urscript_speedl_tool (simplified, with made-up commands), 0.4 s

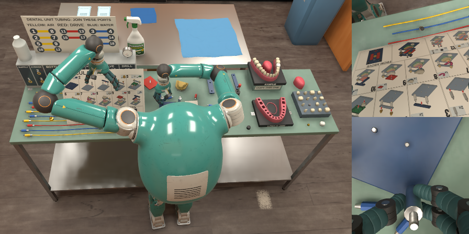R 3 1338 1098, 0 100 0, -88 0 -48, 7, tips 0 -12 145, 12 11 146, -12 12 146. L -285 1081 972, 0 100 -1, -98 0 18, 126, tips 0 75 145, 12 -74 147, -12 -74 147. Base. Camera 1387, 5 81 59, 100 -6 0

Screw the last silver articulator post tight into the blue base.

right: speedl(in_tool([-0.004, 0.001, 0.001, 0.00, 0.01, -0.45]), a=5)
right: rq_move(225)
right: set_thumb([0.000, -0.030, 0.009])
right: set_index([0.000, 0.023, 0.005])
right: set_middle([0.000, 0.024, 0.005])
left: speedl(in_tool([0.000, 0.000, 0.000, 0.00, 0.00, 0.00]), a=5)
left: rq_move(0)
left: set_thumb([0.000, 0.000, 0.000])
left: set_index([0.000, 0.000, 0.000])
left: set_middle([0.000, 0.000, 0.000])
set_base([0.000, 0.000, 0.000])
